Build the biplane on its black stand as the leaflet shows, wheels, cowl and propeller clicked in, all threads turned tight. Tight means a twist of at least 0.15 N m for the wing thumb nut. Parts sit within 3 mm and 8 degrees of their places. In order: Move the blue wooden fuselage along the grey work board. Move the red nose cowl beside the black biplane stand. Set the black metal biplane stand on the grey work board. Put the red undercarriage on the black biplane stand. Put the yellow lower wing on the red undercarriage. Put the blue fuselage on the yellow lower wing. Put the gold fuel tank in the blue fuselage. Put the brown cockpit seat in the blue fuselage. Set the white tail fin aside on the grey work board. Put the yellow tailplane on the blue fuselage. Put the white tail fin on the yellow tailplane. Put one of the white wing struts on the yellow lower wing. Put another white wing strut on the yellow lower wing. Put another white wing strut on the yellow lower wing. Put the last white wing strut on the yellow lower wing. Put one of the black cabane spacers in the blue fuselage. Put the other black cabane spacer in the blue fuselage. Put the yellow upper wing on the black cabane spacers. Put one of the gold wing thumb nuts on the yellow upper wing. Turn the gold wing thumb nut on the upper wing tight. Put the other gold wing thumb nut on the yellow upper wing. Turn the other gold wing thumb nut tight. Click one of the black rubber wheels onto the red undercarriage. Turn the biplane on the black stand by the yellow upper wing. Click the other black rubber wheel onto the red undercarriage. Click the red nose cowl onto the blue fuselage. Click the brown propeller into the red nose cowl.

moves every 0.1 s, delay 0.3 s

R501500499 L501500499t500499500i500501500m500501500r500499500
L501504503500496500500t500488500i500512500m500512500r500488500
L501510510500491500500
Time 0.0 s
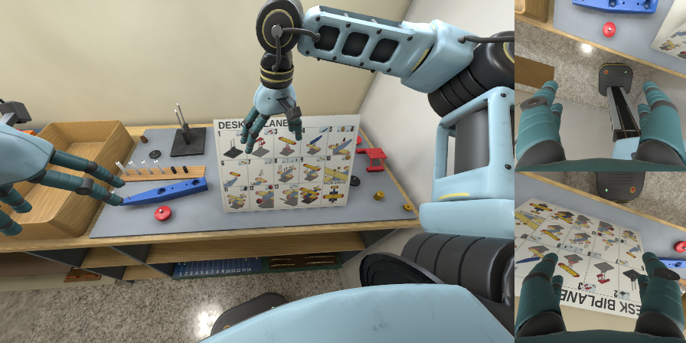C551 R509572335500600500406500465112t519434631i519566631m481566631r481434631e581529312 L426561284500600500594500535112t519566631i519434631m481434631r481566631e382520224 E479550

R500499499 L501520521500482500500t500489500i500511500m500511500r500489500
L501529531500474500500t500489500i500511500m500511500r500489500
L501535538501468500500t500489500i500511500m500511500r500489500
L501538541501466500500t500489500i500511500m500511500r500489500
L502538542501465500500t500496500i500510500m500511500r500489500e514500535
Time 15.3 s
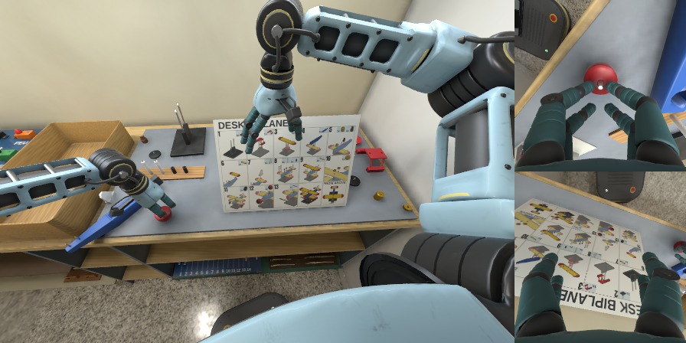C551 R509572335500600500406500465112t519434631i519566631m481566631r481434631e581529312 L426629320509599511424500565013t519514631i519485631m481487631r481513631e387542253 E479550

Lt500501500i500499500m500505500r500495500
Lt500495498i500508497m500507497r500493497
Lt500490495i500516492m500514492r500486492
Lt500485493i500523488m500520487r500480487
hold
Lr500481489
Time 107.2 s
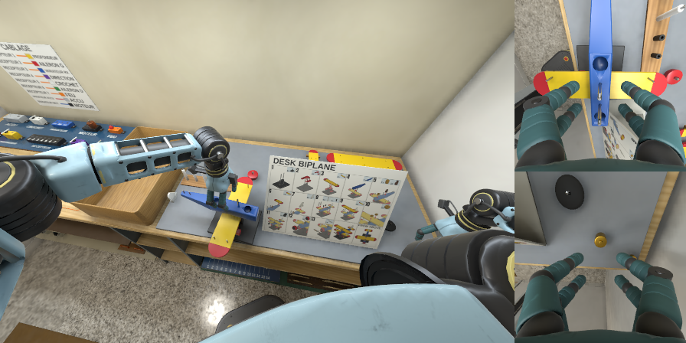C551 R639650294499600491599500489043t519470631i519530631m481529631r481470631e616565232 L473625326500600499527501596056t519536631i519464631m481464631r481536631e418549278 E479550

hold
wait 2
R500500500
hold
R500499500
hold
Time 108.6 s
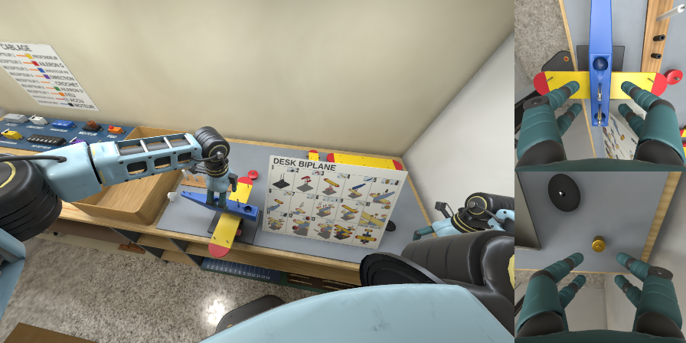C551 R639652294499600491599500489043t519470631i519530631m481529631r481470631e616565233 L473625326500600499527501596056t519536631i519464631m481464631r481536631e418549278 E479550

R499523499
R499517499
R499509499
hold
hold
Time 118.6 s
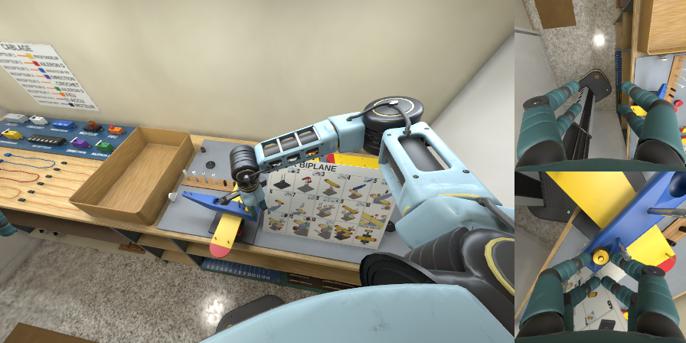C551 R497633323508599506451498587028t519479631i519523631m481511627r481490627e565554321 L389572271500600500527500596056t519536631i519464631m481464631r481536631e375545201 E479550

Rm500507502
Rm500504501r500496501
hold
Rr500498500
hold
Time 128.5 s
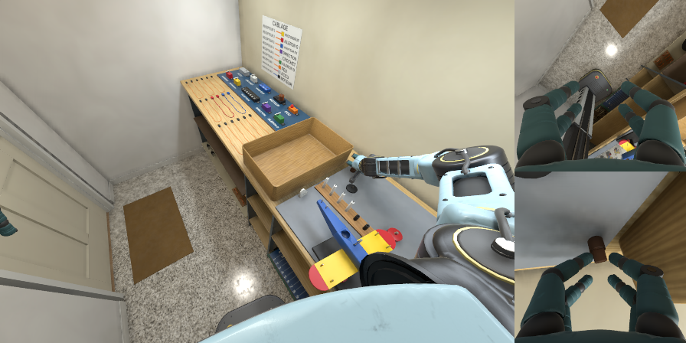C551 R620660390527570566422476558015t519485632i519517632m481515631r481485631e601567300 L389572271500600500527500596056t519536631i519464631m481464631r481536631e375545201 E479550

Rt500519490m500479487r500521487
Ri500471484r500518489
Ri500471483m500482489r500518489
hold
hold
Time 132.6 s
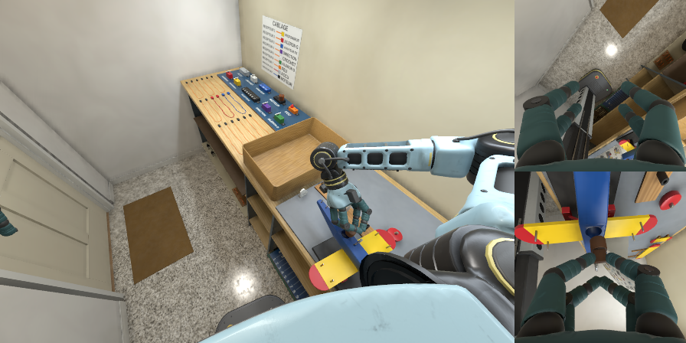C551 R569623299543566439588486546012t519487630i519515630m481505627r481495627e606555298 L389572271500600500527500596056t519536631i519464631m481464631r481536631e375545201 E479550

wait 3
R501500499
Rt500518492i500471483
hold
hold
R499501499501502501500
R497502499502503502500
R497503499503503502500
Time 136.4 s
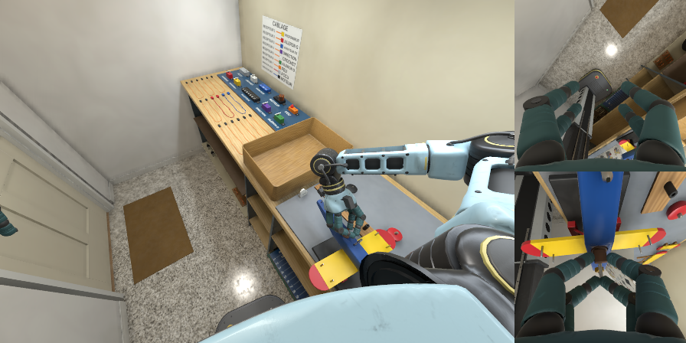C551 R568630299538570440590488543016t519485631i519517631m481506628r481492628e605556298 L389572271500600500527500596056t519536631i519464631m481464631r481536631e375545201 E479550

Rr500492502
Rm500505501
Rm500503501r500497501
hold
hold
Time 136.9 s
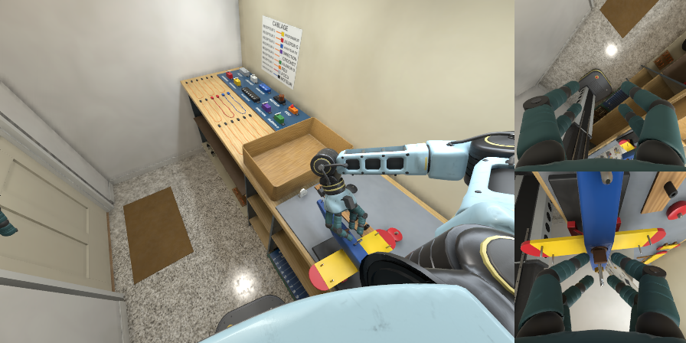C551 R568630299538570440590488543028t518478631i519522631m481519630r481480630e606556298 L389572271500600500527500596056t519536631i519464631m481464631r481536631e375545201 E479550

R501487499t500488500i500512499m500513500r500487500
R500474500501502500500t500484500i500516499m500516500r500484500
R499468505507508496500i500514500
R498471511513516491500m500508500r500492500
R497481515517521487500
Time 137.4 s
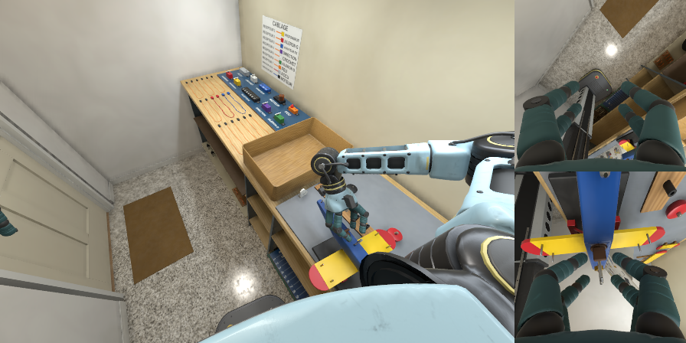C551 R568626299538570440590488542045t518469631i519530631m481530631r481470631e607555297 L389572271500600500527500596056t519536631i519464631m481464631r481536631e375545201 E479550

R496491517518524486500
R496497519518525487500
R495499520518526487500
R495499520518527488500
R495499519518527489500
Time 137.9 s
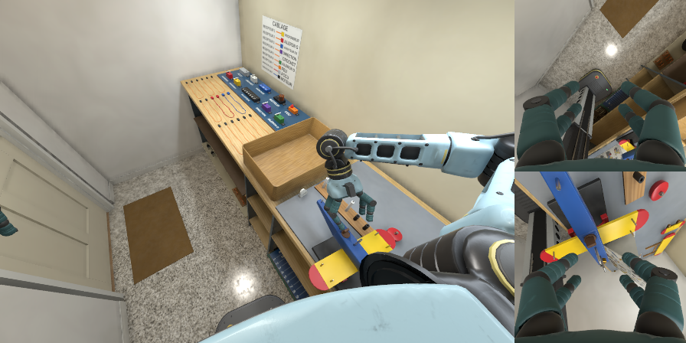C551 R566619306533578446594466509059t518462631i519538631m481537631r481462631e609553295 L389572271500600500527500596056t519536631i519464631m481464631r481536631e375545201 E479550

R495499520518527490500e499495503
R496499521517528490500
R495499521516528490500
R495500520516529491500
R495499520516529492500
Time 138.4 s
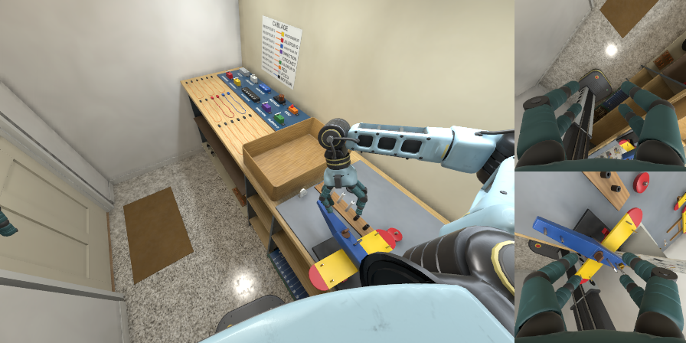C551 R564619316527586456580455461059t518462631i519538631m481538631r481462631e608552295 L389572271500600500527500596056t519536631i519464631m481464631r481536631e375545201 E479550

R495499521516529493500
R496499521515530494500
R496499520515530494500
R495499520514531495500
R495499521514531495500
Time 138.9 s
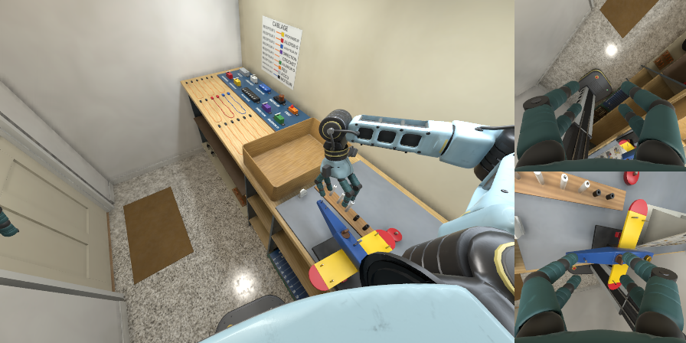C551 R561619326521592466547460421059t518462631i519538631m481538631r481462631e607552296 L389573271500600500527500596056t519536631i519464631m481464631r481536631e375545201 E479550

R495500521513531496500
R495500520513531497500
R495499520512532498500e498496502 Le501500501
R495499520512532499500
R495502521511532500500
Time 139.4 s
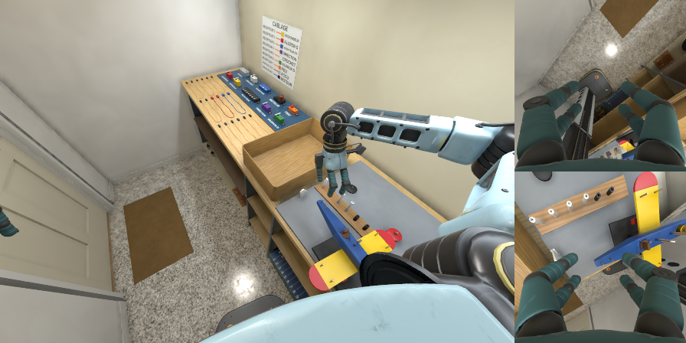C551 R559619335514596477501477403059t518462631i519538631m481538631r481462631e607551297 L389573271500600500527500596056t519536631i519464631m481464631r481536631e375545201 E479550

R496508520511533500500
R496522519510533501500
R496537519510533501500
R496553518509532502500
R496564516509530503500
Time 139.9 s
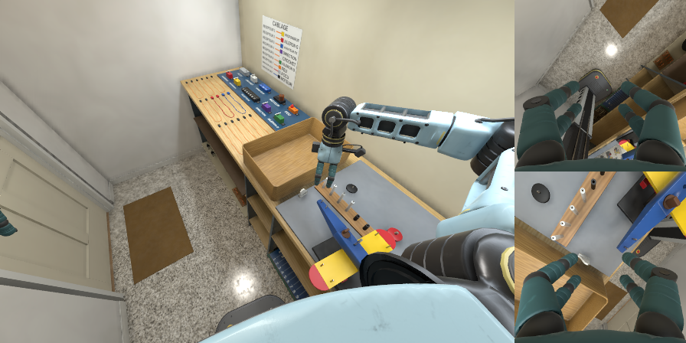C551 R557621344507599487458491410059t518462631i519538631m481538631r481462631e606550298 L389572271500600500527500596056t519536631i519464631m481464631r481536631e375545201 E479550

R497564513508525503500e486514513
R497557509506520503500e485513513
R499544505504512502500
R500532501
R500517499
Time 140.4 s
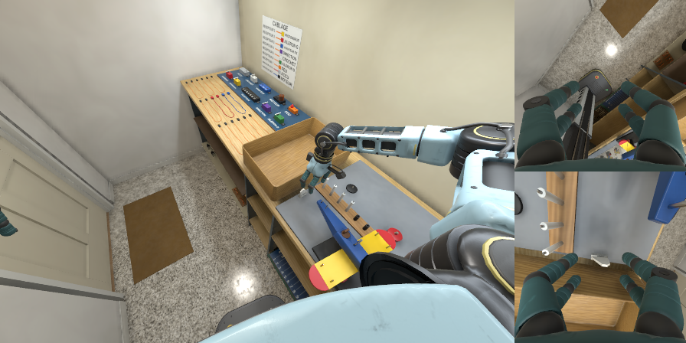C551 R555647353501600498421499439059t518462631i519538631m481538631r481462631e600556303 L389572271500600500528500596056t519536631i519464631m481464631r481536631e375545200 E479550

hold
R500501499
hold
hold
R500508497e499507501 Le500503503
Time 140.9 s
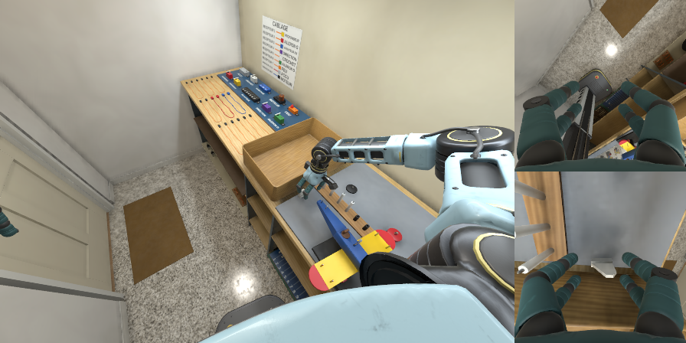C551 R554656353500600500418500443059t518462631i519538631m481538631r481462631e598559305 L389573271500600500527500596056t519536631i519464631m481464631r481536631e375545200 E479550

R500517496500501500500
R500525495
R500528497
R501526498
R501520498
hold
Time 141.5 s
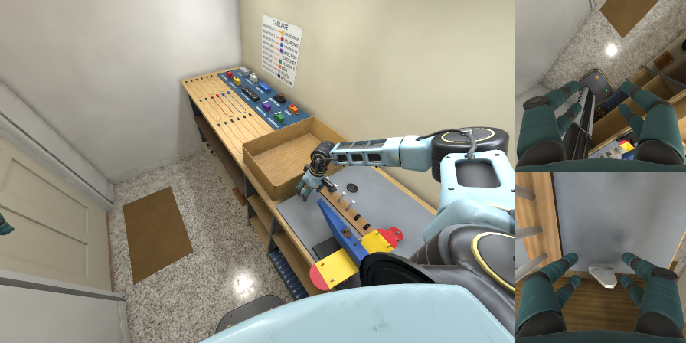C551 R554662352500600500418500443059t518462631i519538631m481538631r481462631e596561307 L389571271500600500527500596056t519536631i519464631m481464631r481536631e375544201 E479550

R500504499
hold
hold
hold
Rm500490500r500510500
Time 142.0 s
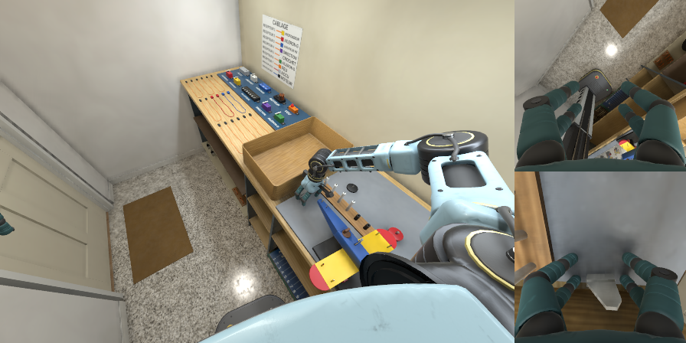C551 R554667352500600500418500443059t518462631i519538631m481538631r481462631e594564308 L389571271500600500527500596056t519536631i519464631m481464631r481536631e375544201 E479550

hold
Rm500488499r500512499
Rm500488498r500512498
Rm500488498r500512498
Rm500488497r500512497
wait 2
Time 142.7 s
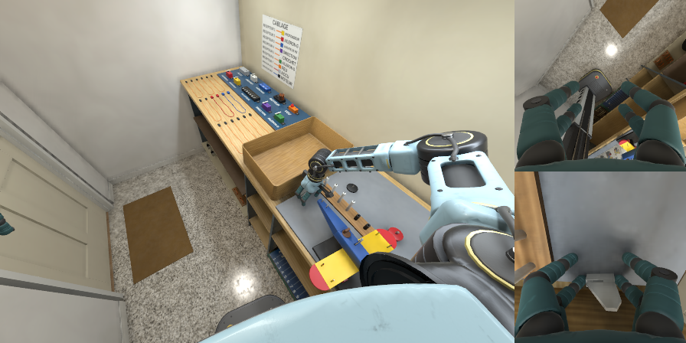C551 R554667352500600500418500443059t518462631i519538631m481528631r481472631e594564308 L389571271500600500527500596056t519536631i519464631m481464631r481536631e375544201 E479550

hold
R501486499
R502472499500501500500
R506453497500505500500
R511440495500509500500
R519433493500514500500
R526434491500519500500
R537447488499524500500
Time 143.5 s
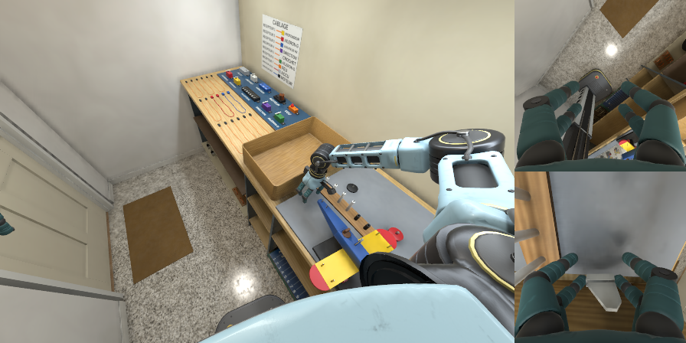C551 R555656352500600500416500446059t518462631i519538631m481528631r481472631e601558303 L389571271500600500527500596056t519536631i519464631m481464631r481536631e375544200 E479550

R547463485499529500500
R556480483499532499500
R559491482499534499500
R561498481499534500500
R560500481500533500500
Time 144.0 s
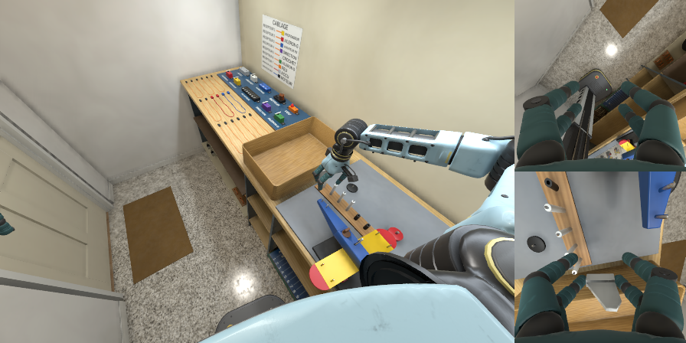C551 R570633347499600501403500477059t518462631i519538631m481528631r481472631e614553286 L389571271500600500527500596056t519536631i519464631m481464631r481536631e375544201 E479550

R560500481500533500500e511503462
R559502481500533499500e509503465
R556512482500533499500e506503472
R553526483500532499500e503502482
R543543486500528500500e500503498
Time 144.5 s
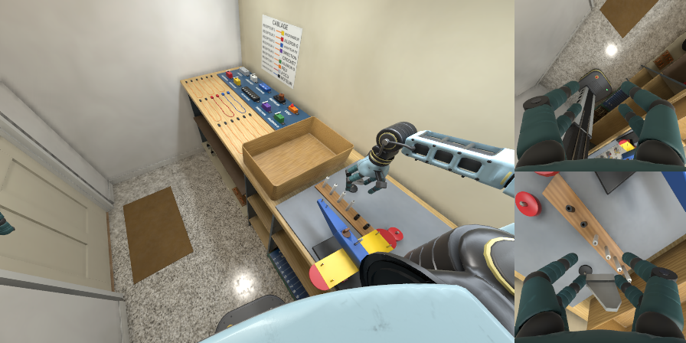C551 R596632340499600501404499528059t518462631i519538631m481528631r481472631e620554268 L389571271500600500527500596056t519536631i519464631m481464631r481536631e375544201 E479550

R533555490500523500500e497504513
R522558493500516499500e495502524
R514553495500510499500e493500530
R507542497e492500528
R503530498501502499500e494501524
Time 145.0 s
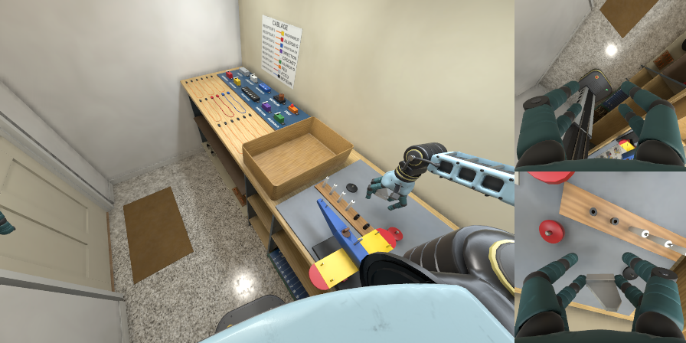C550 R616648334499600500424499566059t518462631i519538631m481528631r481472631e620555269 L389571271500600500527500596056t519536631i519464631m481464631r481536631e375544201 E479550

R500516498
hold
R499501499
hold
hold
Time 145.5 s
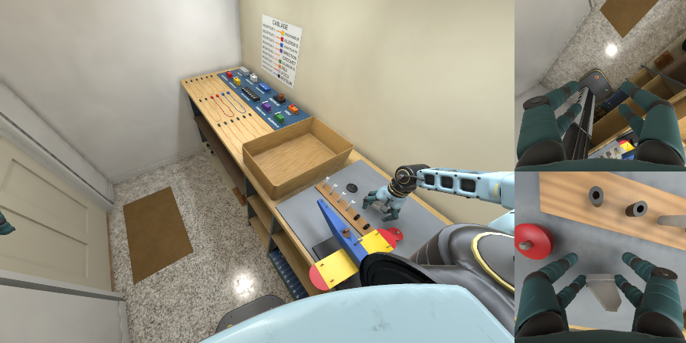C551 R619663333500600500429500570059t518462631i519538631m481528631r481472631e618555277 L389571271500600500527500596056t519536631i519464631m481464631r481536631e375544201 E479550

hold
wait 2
R499498499
hold
R499499499
hold
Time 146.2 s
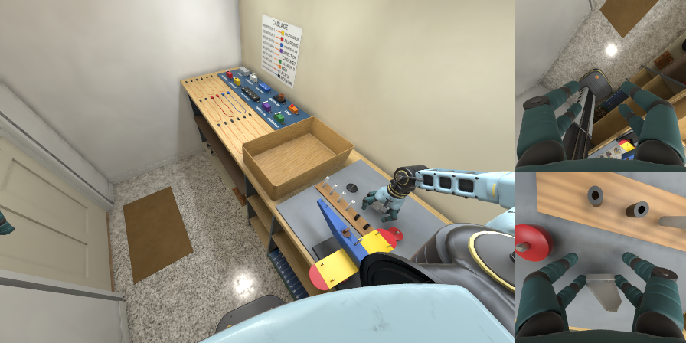C551 R618663333501600501429500570059t518462631i519538631m481528631r481472631e617555277 L389571271500600500527500596056t519536631i519464631m481464631r481536631e375544201 E479550

hold
R500501498
R500503498500499501500
R500505498501499501500
R500506498
R500506498
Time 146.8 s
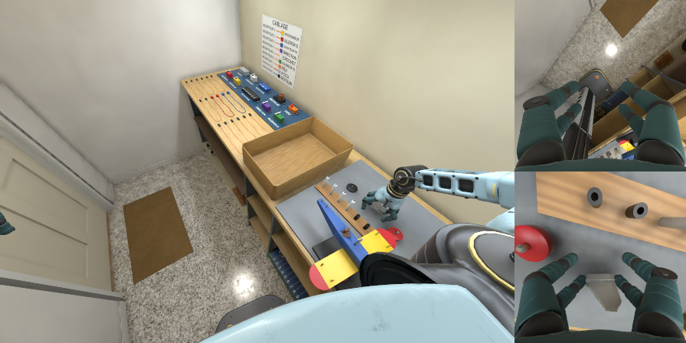C551 R618664333500600501429500570059t518462631i519538631m481528631r481472631e617555277 L389571271500600500527500596056t519536631i519464631m481464631r481536631e375544201 E479550

R500505498
R500504499
R500504499
R500503499
R500503499
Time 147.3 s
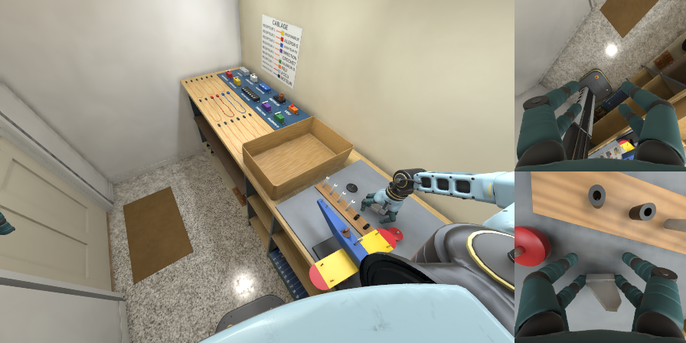C551 R618666332500600501428499570059t518462631i519538631m481528631r481472631e617556279 L389571271500600500527500596056t519536631i519464631m481464631r481536631e375544201 E479550

hold
hold
Rm500490498r500510498
Rm500495499r500505499
Rm500501500r500499500
Rt500497500i500503500m500503500r500497500
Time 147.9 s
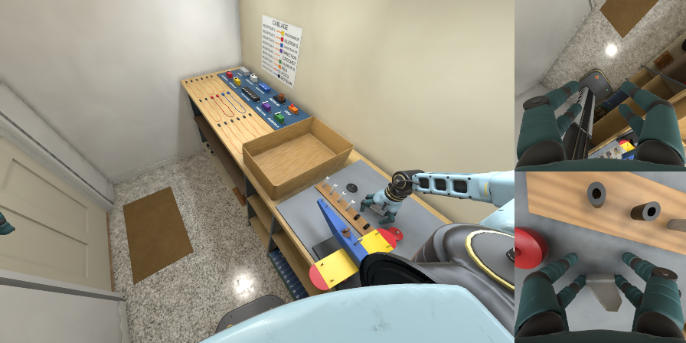C550 R618668332500600501428499570060t518462631i519538631m481529631r481471631e616556280 L389571271500600500527500596056t519536631i519464631m481464631r481536631e375544201 E479550

Rt500499500i500501500
Ri500499500
Rt500501500i500499500m500505500r500495500
Rt500497500i500503500m500512500r500488500
Rt500495500i500506500m500513500r500487500
hold
Rr500495500
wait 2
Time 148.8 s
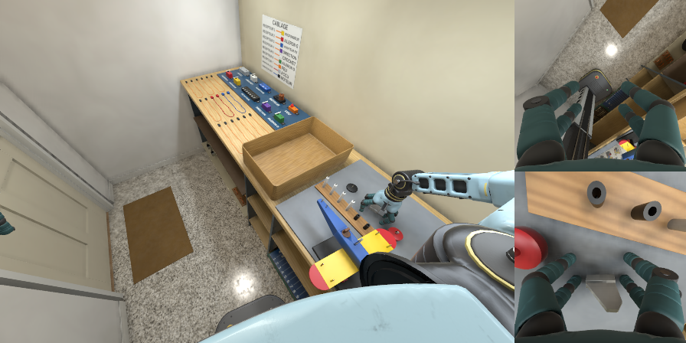C551 R618668332500600501428499570068t518457631i519542631m481541631r481459631e616556280 L389571271500600500527500596056t519536631i519464631m481464631r481536631e375544201 E479550

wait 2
R500486499
R500470499500499501500
R503448499500493501500
R507433500500487500500
R512423500500480500500
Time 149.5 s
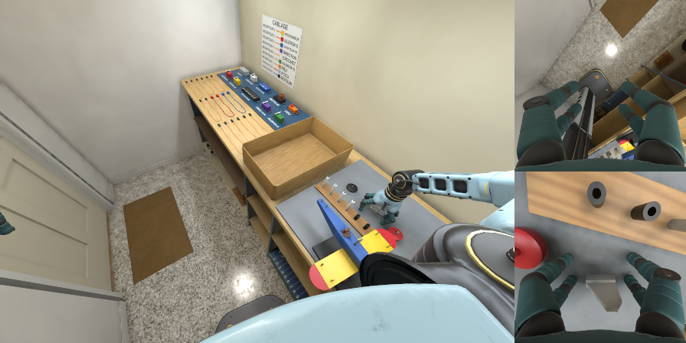C551 R618665332500600501428499570072t518456631i519544631m481544631r481456631e618555277 L389571271500600500527500596056t519536631i519464631m481464631r481536631e375544201 E479550

R515422501500475499500
R517427501500470499500
R516437502500466499500
R514455501499464500500
R512474501499464500500
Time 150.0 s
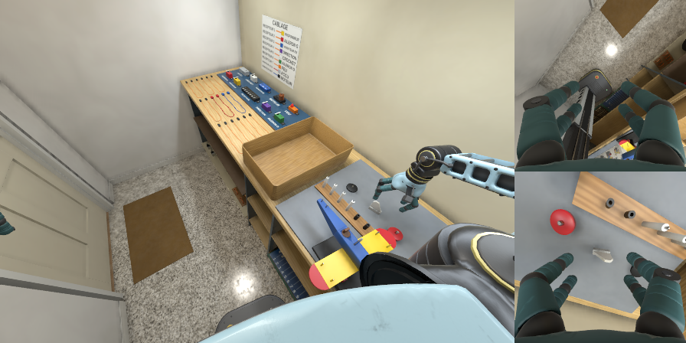C550 R622639333499600502415498553072t518456631i519544631m481544631r481456631e621551263 L389571271500600500527500596056t519536631i519464631m481464631r481536631e375544201 E479550

R511489501499464500500e500502501
R510496501500463499500e500504502
R509499501500463499500
R508499500500464499500
R508499500500464500500
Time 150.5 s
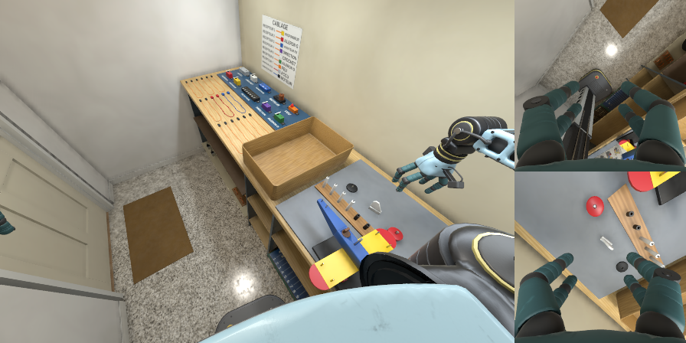C550 R628621334499600501400499498072t518456631i519544631m481544631r481456631e621549259 L389571271500600500527500596056t519536631i519464631m481464631r481536631e375544201 E479550

R508499500501464500500
R509499500501464500500
R509499500501464499500
R509499500500464499500e500502502
R509500500500464499500e500504503
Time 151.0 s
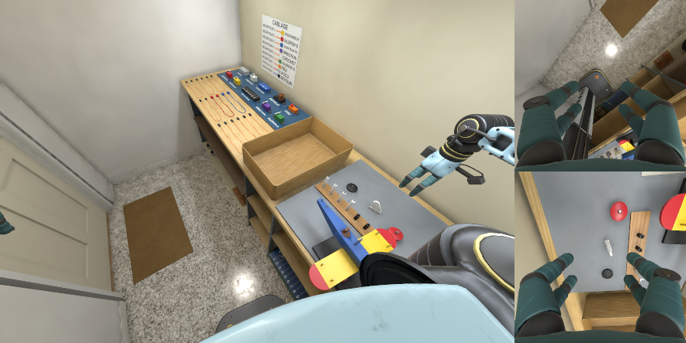C550 R632621335499600501417500445072t518456631i519544631m481544631r481456631e621549260 L389571271500600500527500596056t519536631i519464631m481464631r481536631e375544201 E479550

R509500500500463499500
R509500500500463500500
R508499500500464500500
R508500500500464500500
R510504500501464499500
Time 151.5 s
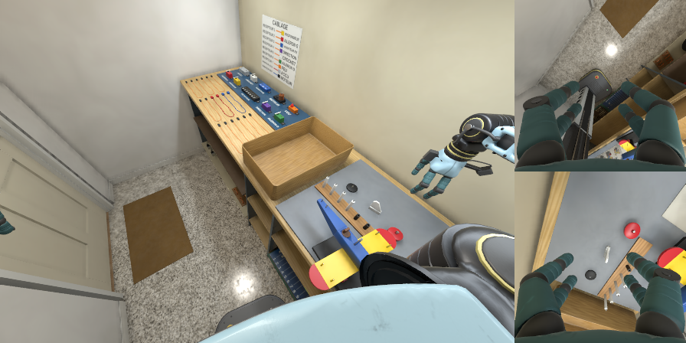C550 R636621335499600500459500409072t518456631i519544631m481544631r481456631e621550262 L389571271500600500527500596056t519536631i519464631m481464631r481536631e375544201 E479550

R511510501501464499500
R513524501501464500500
R515536502500464500500
R516544501500467500500
R515543502501472499500
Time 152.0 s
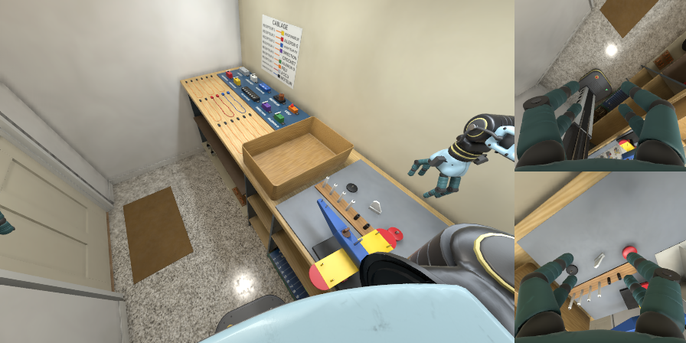C550 R640622336499600500507500400072t518456631i519544631m481544631r481456631e621550264 L389571271500600500527500596056t519536631i519464631m481464631r481536631e375544201 E479550

R512535501501479499500
R509525500501485499500
R505513499501491499500
R502505498
hold
